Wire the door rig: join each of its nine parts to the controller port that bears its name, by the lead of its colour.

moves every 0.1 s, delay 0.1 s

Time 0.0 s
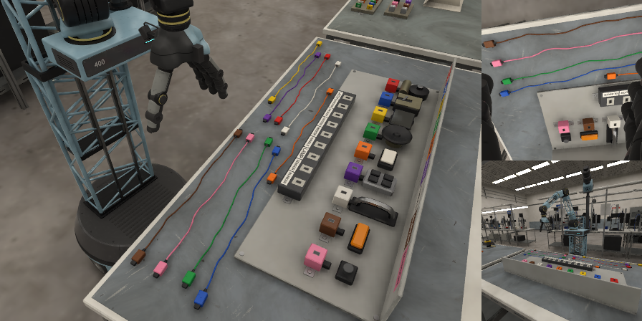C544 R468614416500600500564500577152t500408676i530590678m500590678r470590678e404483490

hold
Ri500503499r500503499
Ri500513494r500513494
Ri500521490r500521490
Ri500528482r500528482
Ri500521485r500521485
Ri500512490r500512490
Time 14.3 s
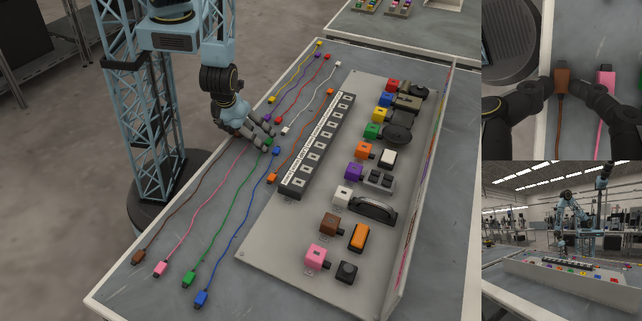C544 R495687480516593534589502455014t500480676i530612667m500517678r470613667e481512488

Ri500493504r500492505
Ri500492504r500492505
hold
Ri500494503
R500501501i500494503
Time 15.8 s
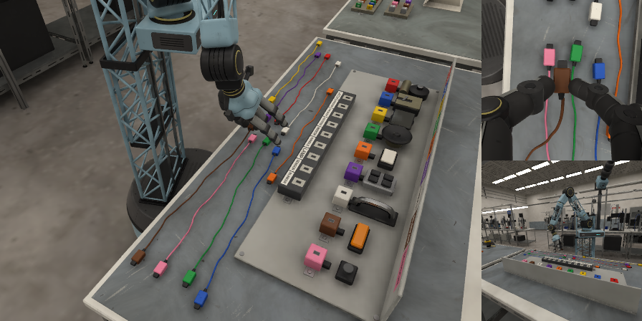C544 R508666461527590535588491454014t500480676i530594676m500518678r470595676e476504494

R531505450501502491500
R531506451500502493500
R528507456
R525508463
R518507473500501498500
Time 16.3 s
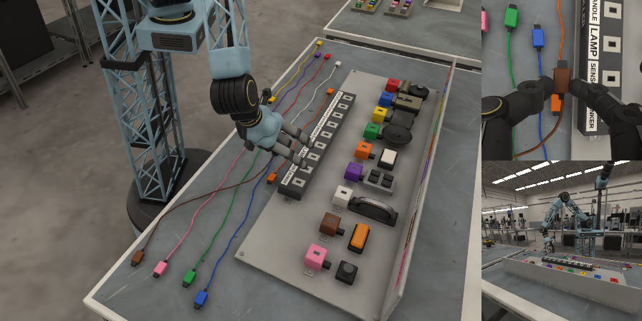C544 R523668436538585535586482452014t500480676i530594676m500518678r470594676e478517481

R511505482
R505502491499501499500
Rt500509496m500486494
Rt500506498m500491497
hold
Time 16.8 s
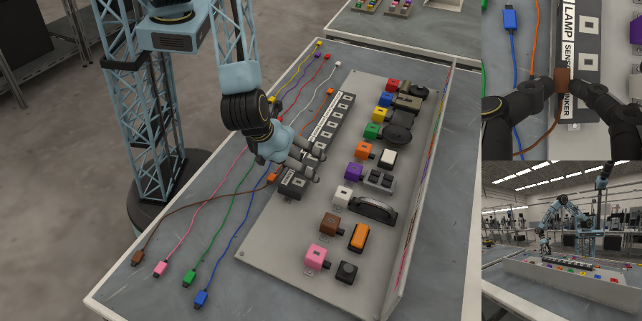C544 R529670428540585535585480451014t500480676i530594676m500518678r470594676e480523476

hold
Ri500501500r500501500
R501501502
R503503506
R506507510500499500500
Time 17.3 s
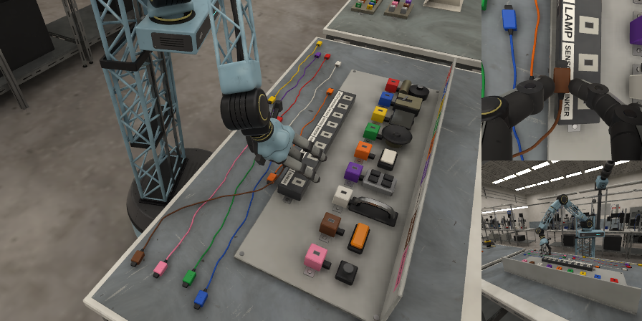C544 R529670428540585534585480451015t500480676i530595676m500518678r470595676e480523476

R508510512
R506511509
R504509505
R502506501
R501505500
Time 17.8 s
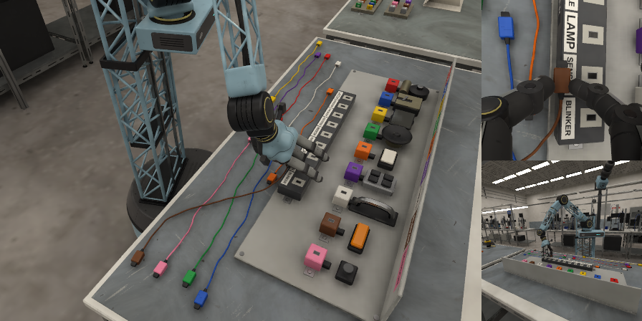C544 R532675433540585535585480452015t500480676i530595676m500518678r470595676e482524476

R501505499503499498500
R500505499508498495500
R500506498512497493500t500508497m500488495
R500506498514497492500t500509497m500486495
R500505499515497492500t500510496m500484494
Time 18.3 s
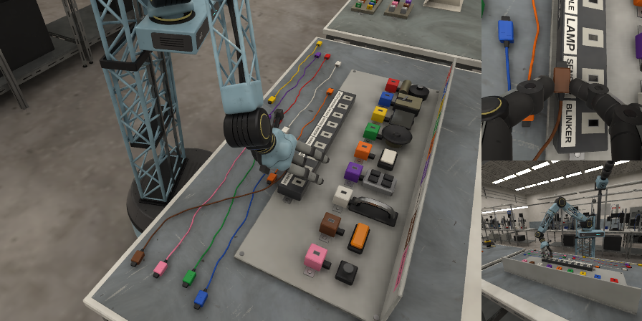C544 R532677432544578546585480452015t500480676i530595676m500518678r470595676e480530470

R500505500515497491500t500511496m500482493
R500506499515497491500t500513495m500481492r500499500e492539475
R500507499515497491500i500499500m500480492e493541476
R501508500515496492500e492543477
R501508500515496492500
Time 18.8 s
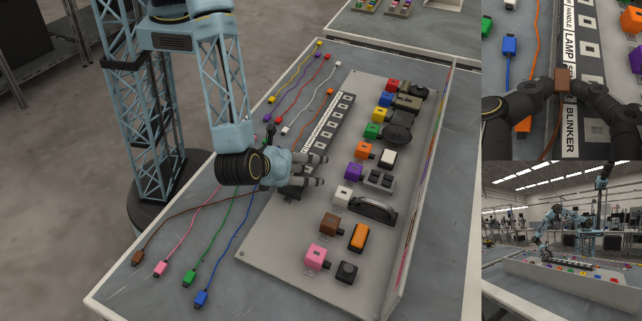C544 R533678432551556566585479452014t500480676i530595676m500518678r470594676e475548458

R501508500512497494500
R501507501507499497500
hold
hold
hold
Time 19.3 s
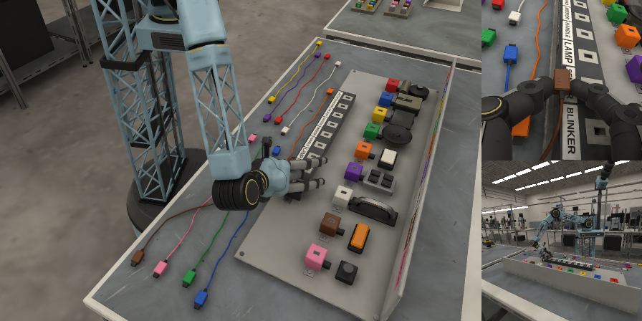C544 R533679432552542574585479452014t500480676i530594676m500517678r470594676e471561451

hold
hold
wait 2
R500495502t500517493i500502499m500475489r500502499
R500485501t500528486i500505498m500459477r500505498
R505472492498499502500t500533482i500504499m500452469r500504499
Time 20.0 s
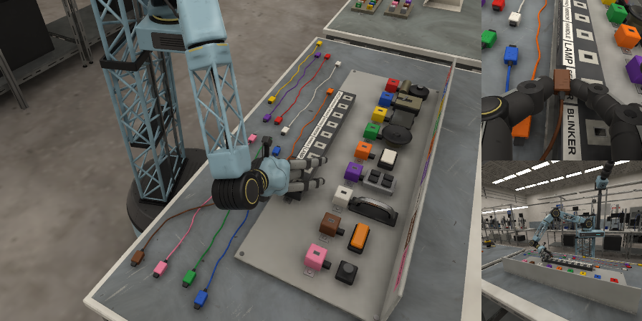C544 R533678432552543574585480452014t500480676i530595676m500517678r470595676e471560451

R509466481494499504500t500528486i500499501m500459476r500499501
R512471477485500506500t500522490i500494503m500466482r500493503
R511480479476501509500t500519492i500496502m500469485r500495502
R510485482471501511500
R511487483470502512500t500523490m500463481e526449541
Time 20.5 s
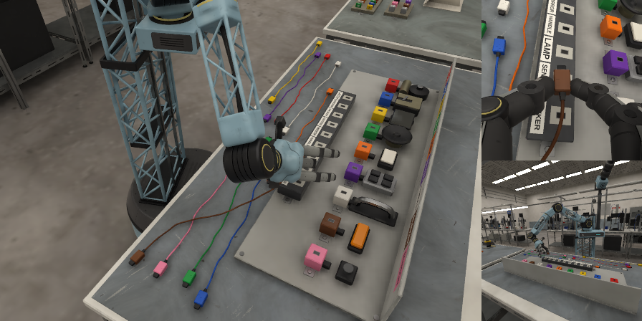C544 R537665423547564561587477457013t500481675i530594677m500517678r470593677e475545459

R512489482471502513500t500527487i500500499m500459476r500501500
R511490482471503515500t500531484m500454472
R511491483472504516500t500534481m500450467r500501499
R512492483472504517500t500537479m500446462e528471543
R513494483473505518500e526478538
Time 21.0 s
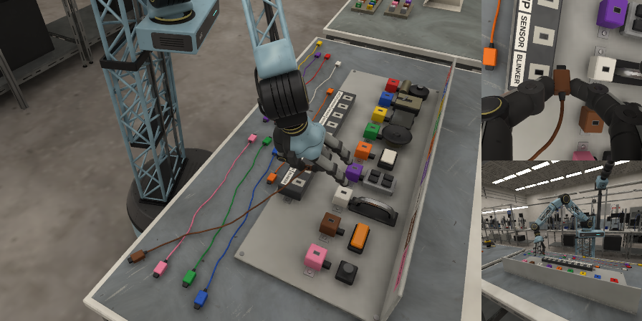C544 R542661414532592524590479463013t500481675i530594676m500517677r470594677e489523480

R513495483473506518500e529486536
R513497484475506517500e536495534
R513498485477505516500e542504533
R512501483479506516500e549514532
R514504478479506517500e556527530
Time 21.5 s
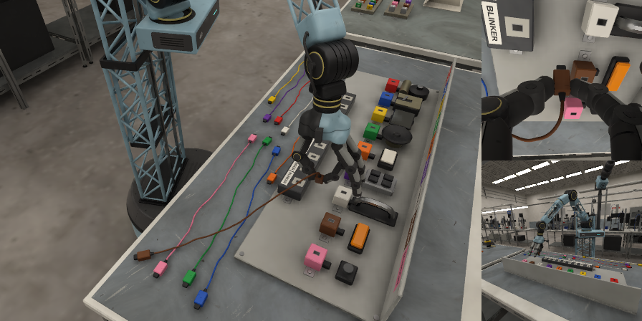C544 R547659404504598481591489461012t500481675i530594676m500517677r470594676e504518497

R517506473482505515500e553536521
R518513468489503510500e537540501
R513518468
R506520478t500536480m500447463
R503516491t500535480m500448464
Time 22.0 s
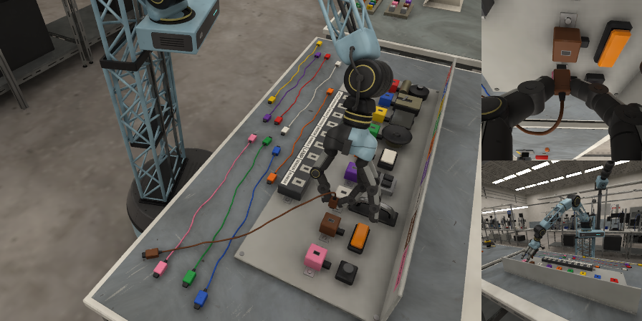C544 R555664388483590460590497456012t500481675i530594676m500517677r470594676e523533501

Rt500536480m500447463
R500502500499500500500t500531484i500497502m500453470r500497502
Rt500526488i500493503m500459477r500493503
R498500500t500521491i500492503m500466483r500492503
Rt500517493i500497501m500471486r500496501
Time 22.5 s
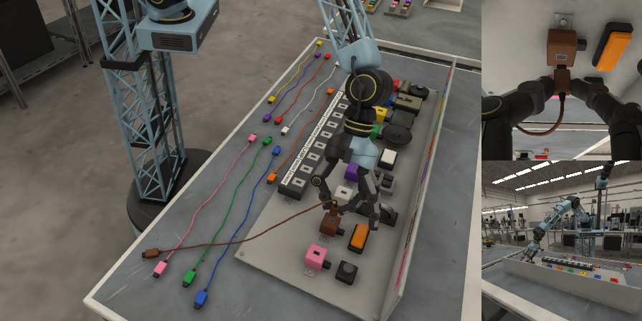C544 R556667387483589459590497456013t500481675i530590678m500517678r470590678e525538499

R499500500i500502499r500502499
R500502500499500500500i500505498r500505498
R500504501497501501500
R501505502495501502500i500504499r500504499
R502506503494502502500
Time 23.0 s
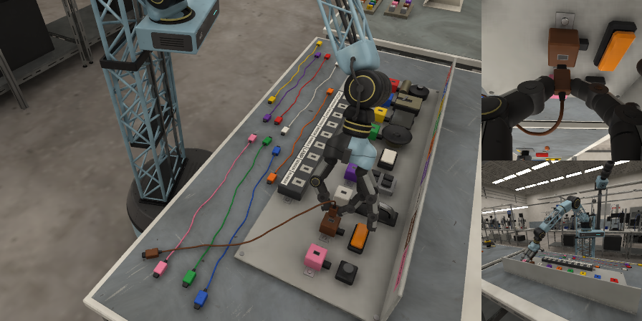C544 R555668387482588457589497455013t500481675i530591677m500518678r470591677e526538500

R501505503495502502500t500521491i500502499m500465482
R500505502496501502500t500519492m500468484
R500503500497500502500m500469485
R500502500498500501500t500517493m500471486
R500501500
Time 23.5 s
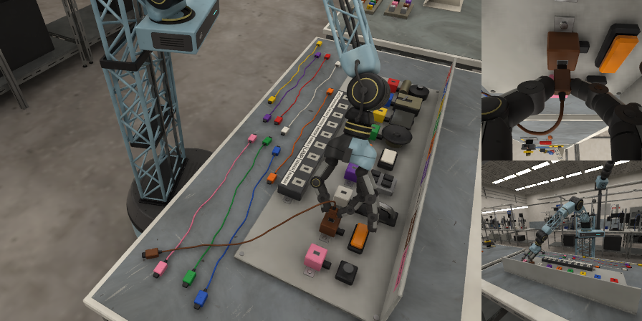C544 R555670388478584451589496454013t500481675i530594676m500518678r470594677e533542506

hold
hold
hold
hold
R500501500
R501503500500500501500
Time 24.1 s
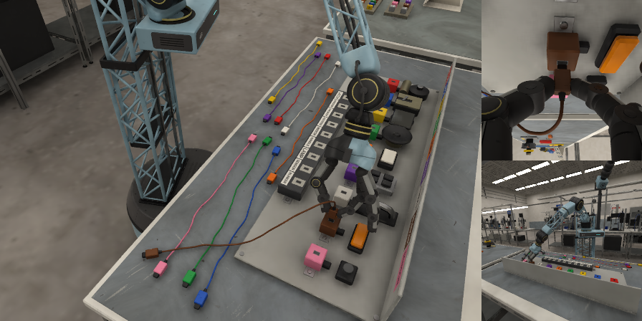C544 R555671388478584450589496454013t500481675i530594676m500518678r470594677e533543507

R501504500
R501504500
R500503500
R500504500
hold
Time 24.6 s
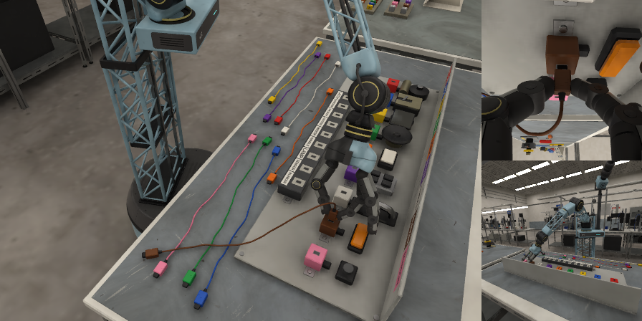C544 R556672388477584450589497454013t500481675i530594676m500518678r470594677e534544506

Rt500521491m500465481r500501499
R500502500t500525489m500460477
Rt500528487m500455472
Rt500531484m500451467
Rt500536479m500445459
R500504500t500536480
R500507500
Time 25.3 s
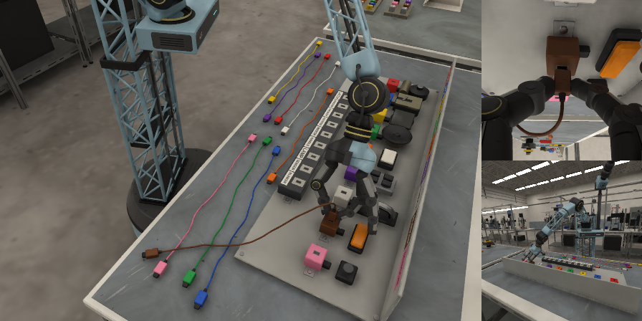C544 R556673388477584450589497454012t500482675i530594676m500518678r470595676e534545506

R500508500t500535481
R500509500
R500509499
R500507500
R500506500
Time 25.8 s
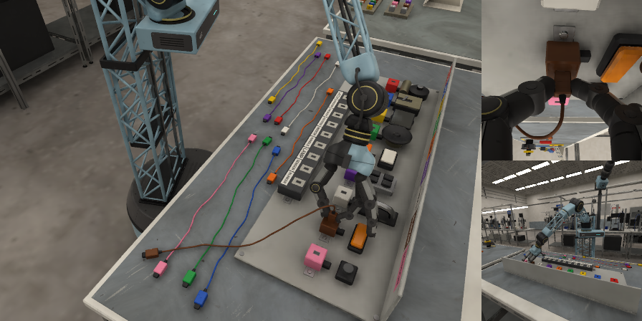C544 R555675388477584450589497454012t500482675i530594676m500517678r470595676e535546506

hold
R501503500
R501501500t500536479m500446462
R501500500
hold
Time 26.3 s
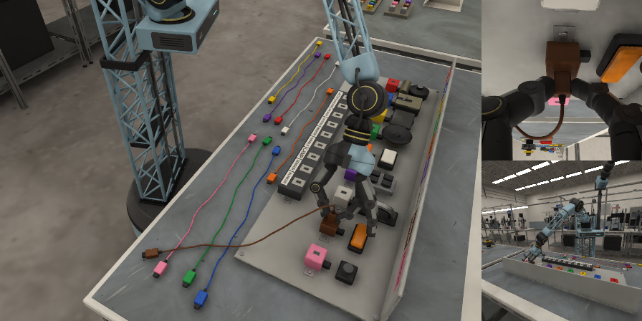C544 R555675388477584450589497454012t500482675i530594676m500517678r470595676e535546506

hold
Rt500523489m500464481
Rt500504499m500493498
Rt500499500m500500501
Rm500501500
R500501500t500500499
Rt500500499m500500499
Rt500497499i500502499m500504499r500502499
Rt500491500i500514493m500508499r500514493
Rt500489501i500520489m500509500r500520489
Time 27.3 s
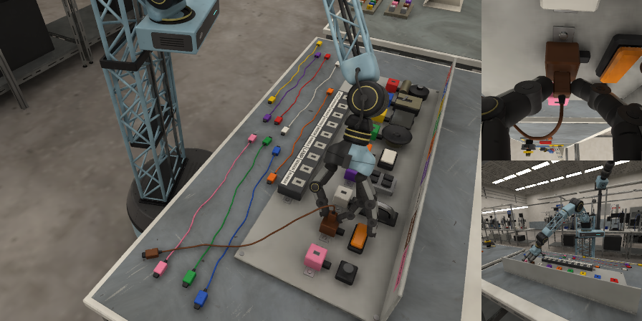C544 R556675388477584450589497454020t500478675i530595676m500521678r470596675e535546506

Rt500493501m500506500
Rt500497501i500515490m500502501r500515489
Ri500512491r500512491
Ri500510492
Rr500505496
